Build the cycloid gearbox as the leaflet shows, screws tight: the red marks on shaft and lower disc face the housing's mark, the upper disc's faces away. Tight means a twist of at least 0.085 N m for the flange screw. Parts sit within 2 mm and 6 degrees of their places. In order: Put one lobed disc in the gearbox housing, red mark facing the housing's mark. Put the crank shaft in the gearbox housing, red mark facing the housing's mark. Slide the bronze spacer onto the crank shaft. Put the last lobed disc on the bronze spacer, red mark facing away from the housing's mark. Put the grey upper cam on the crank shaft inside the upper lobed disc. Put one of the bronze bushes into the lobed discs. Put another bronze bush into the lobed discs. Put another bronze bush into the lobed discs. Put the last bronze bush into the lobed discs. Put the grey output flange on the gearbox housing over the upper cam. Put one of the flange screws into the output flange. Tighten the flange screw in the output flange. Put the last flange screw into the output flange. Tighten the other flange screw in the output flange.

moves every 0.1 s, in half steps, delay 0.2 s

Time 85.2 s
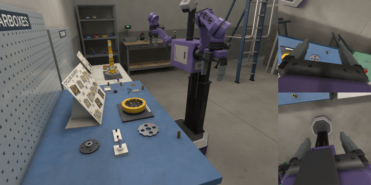C524 R530547609500600500465500594094e538506692 L587564435500600500536500407094e599496517

hold
B500500503
B500500512
B500500525
L504500498 B500500539
B500500550
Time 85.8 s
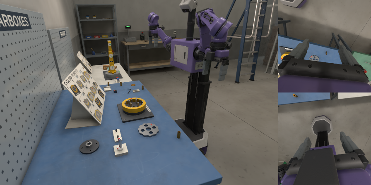C524 R529547607500600500462500592094e536506689 L592564434500600500538500408094e602496517

R503500497 B500500560
L503500500 B500500568
R501500498 L503500500 B500500575
B500500580
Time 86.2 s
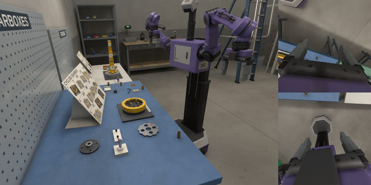C524 R531547592500600500448500585094e525506675 L621564432500600500553500415094e617496515

L503500500 B500500583
B500500584
B500500582
B500500578
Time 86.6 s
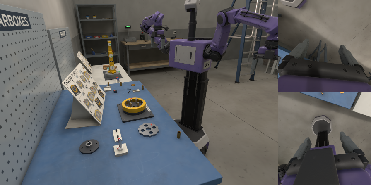C524 R538547573500600500430500571094e512506651 L662564437500600500571500429094e639496517

B500500572
B500500565
B500500555
L497500500 B500500545
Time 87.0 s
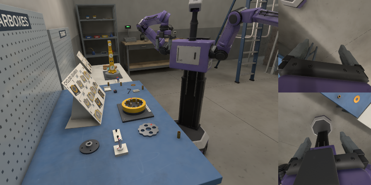C524 R548547557500600500416500555094e506506629 L697564450500600500584500445094e658496523

B500500533
B500500520
R496500502 L496498499
B505500501
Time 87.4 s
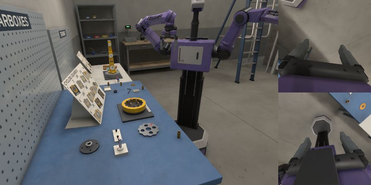C524 R554547550500600500411500546094e505506617 L713564458500600500589500454094e667496527

L496498499 B514500499
B524500500
B532500500
B540500500
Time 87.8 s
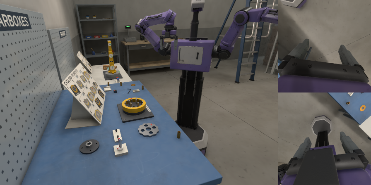C524 R552547547500600500411500546094e503506613 L711563455500600500589500454094e665496523

B548500500
B555500500
R498500499 B561500500
B566500500
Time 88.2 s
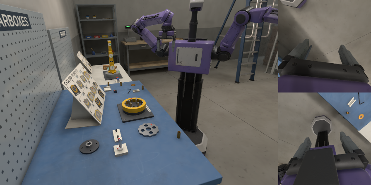C524 R543547530500600500411500546094e494506596 L702564438500600500589500454094e656496507

B570500501
B573500501
B575500501
B576500501
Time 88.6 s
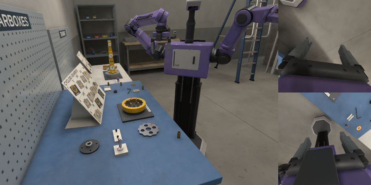C524 R530547504500600500411500546094e482506572 L689564413500600500589500454094e643496482

B576500501
B575500500
B572500500
B568500501
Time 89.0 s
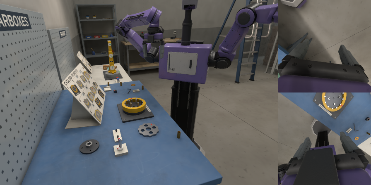C524 R516547477500600500411500546094e468506544 L675564386500600500589500454094e630496455

B563500501
B557500500
B550500500
B543500500
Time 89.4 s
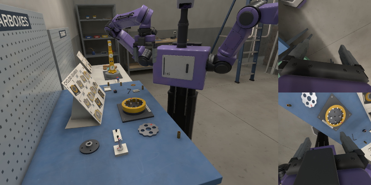C524 R504547454500600500411500546094e456506521 L664564363500600500589500455094e618496432

B535500501
B527500500
B518500500
hold
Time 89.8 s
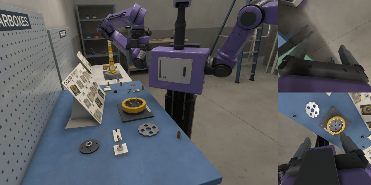C524 R497548440500600500411500546094e449506507 L657564349500600500589500455094e611496419

B502500495
B500500485
B500500470
L494500498 B499500456
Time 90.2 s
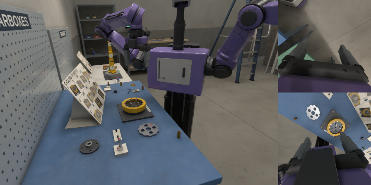C524 R496547440500600500412500547094e448506507 L654564347500600500588500453094e609496416

R493502499 B500500444
L493498499 B500500434
B500500427
B500500421
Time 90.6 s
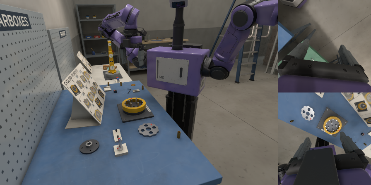C524 R487547450500600500419500559094e450506524 L630564335500600500581500441094e596496410

B500500418
L498500499 B500500418
B500500421
B500500425
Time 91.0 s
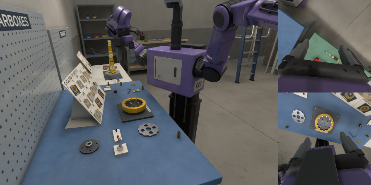C524 R478547468500600500435500576094e458506549 L591564324500600500565500424094e575496405

L502500501 B500500432
B500500442
B500500454
L503500500 B500500466
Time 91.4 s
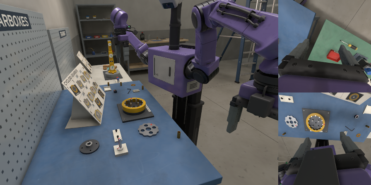C524 R473547485500600500451500587094e470506568 L556564321500600500550500413094e556496404

L504500498 B500500479
R503500497
L506500500
hold
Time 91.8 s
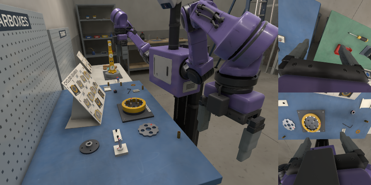C524 R473547491500600500457500590094e475506574 L544564322500600500543500410094e550496405

L503502500
L500500500
hold
hold
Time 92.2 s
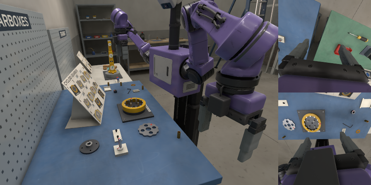C524 R473547491500600500457500590094e474506574 L545564322500600500544500410094e550496405

hold
R507488535501522496460e500516528
R506480573502546491460e504532558
R485488611503568487460e502558588
R455508624503578484460e498580595
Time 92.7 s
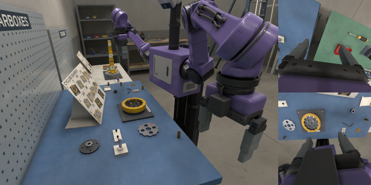C524 R474546495502600500467500594054e474508578 L545564322500600500544500410094e550496405

R428530623501582483460e501594595
R414544611500584482476
R408554600499584483500
R403560593499584483500
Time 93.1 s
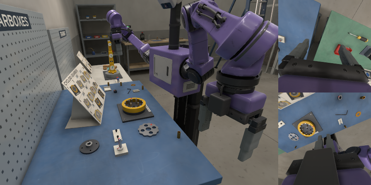C524 R464549516512599497514502599005e475524595 L545564322500600500544500410094e550496405

R400564588494582485500
R395570581493582486500
R391576573492584488500
R389582566491584489500
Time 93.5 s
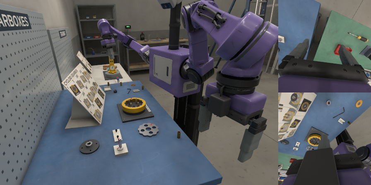C524 R446560532518597485561501580000e478540605 L545564322500600500544500410094e550496405

R387584559489584491500
R385588555487584494500
R385590550485584496500
R383596545484584497500
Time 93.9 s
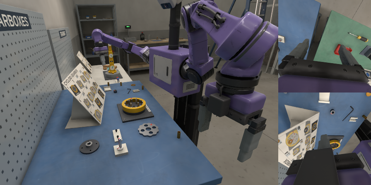C524 R427574543513595470592500540000e480551609 L545564322500600500544500410094e550496405

R381598538484584500500
R381602533485584503500
R380602527485584506500
R383602524485582506500
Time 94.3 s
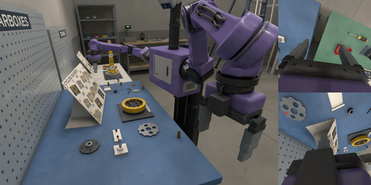C524 R406591550497591459600499491000e482556610 L545564322500600500544500410094e550496405

R391596518485578508500
R403588515488570508500
R421572510489558509500
R440556507494544508500
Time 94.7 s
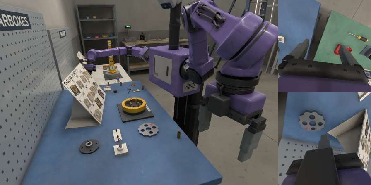C524 R387608553475587458585499447000e479554608 L545564322500600500544500410094e550496405

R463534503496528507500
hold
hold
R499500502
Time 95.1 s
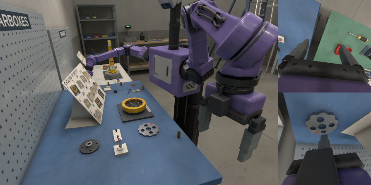C524 R379616554464585462572500431000e476552605 L545564322500600500544500410094e550496405

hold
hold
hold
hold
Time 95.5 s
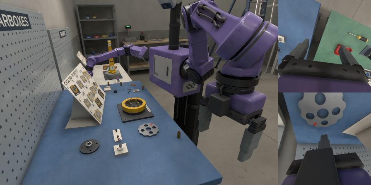C524 R379616554463585462572500430000e476552606 L545564322500600500544500410094e550496405

R500456500
R500416500
R500396500
R502414501
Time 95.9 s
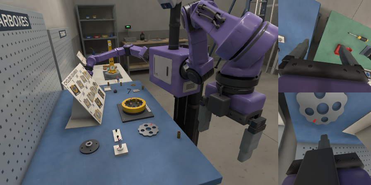C524 R379610554463585462572500430000e477552606 L545564322500600500544500410094e550496405

R500448500
hold
R500496500
hold
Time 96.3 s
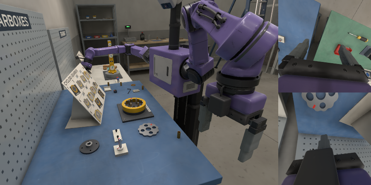C524 R379598554463585462572500430000e477551607 L545564322500600500544500410094e550496405

hold
B499500500
B490500500
B476500500
B462500500
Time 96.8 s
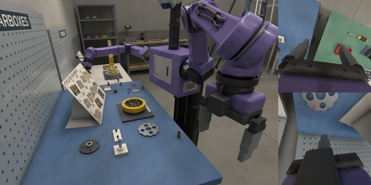C524 R379598554463585462572500430000e478551607 L545564322500600500544500410094e551496405

B457500500
B463500500
B478500500
hold
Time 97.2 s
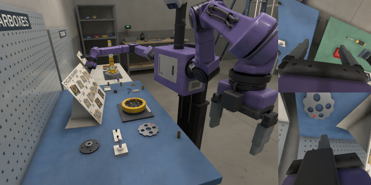C524 R393598561463585462572500430000e492551614 L559564329500600500544500410094e565496412

hold
hold
hold
hold
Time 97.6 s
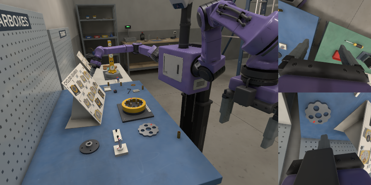C524 R395599561463585462572500430000e494551614 L561564330500600500544500410094e567496413

hold
hold
hold
hold
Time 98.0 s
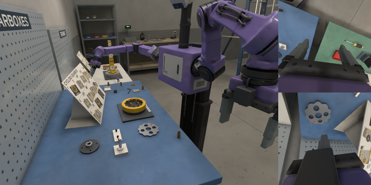C524 R396598562463585462572500430000e494551615 L562564330500600500544500410094e567496413

hold
R496526502
R486556501500502500500
R479580503
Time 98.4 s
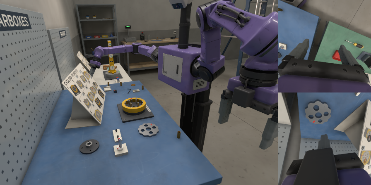C524 R396598562463585462572500430000e493551614 L562564330500600500544500410094e567496413

R479578503500502500500
R485564503500502500500
R490546502
R494524500500502500500
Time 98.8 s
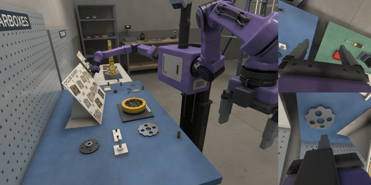C524 R392611562463585462571500430000e490550611 L561564330500600500544500410094e567496413

R497510500
R500502500
hold
hold
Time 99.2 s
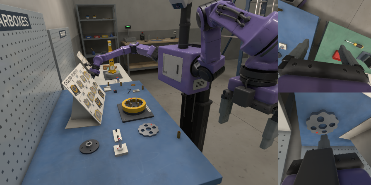C524 R391616562463585463570500429000e489550610 L562564330500600500544500410094e567496413

R499522502
R497544500499500502500
R497556500
R497546500
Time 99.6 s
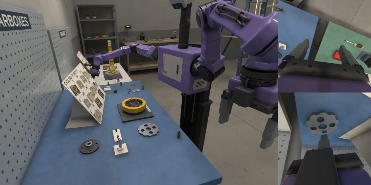C524 R391618562462585463570500429000e488550610 L562564330500600500544500410094e567496413

R500526500
R500512500500500500520
hold
R500500500
